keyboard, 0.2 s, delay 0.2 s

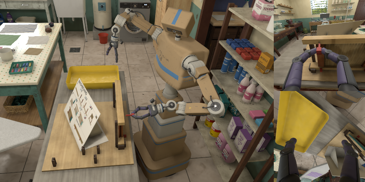R -167 878 1597, -16 98 -12, 60 0 -80, 126, tips 0 -74 146, 0 74 147. L 23 931 981, -97 17 -17, -17 1 98, 8, tips 0 12 145, 0 -13 146. Base. Camera 1173, 3 61 79, 100 -4 0

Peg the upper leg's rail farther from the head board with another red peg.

L> a4 f1 s1 i1 l1 x8
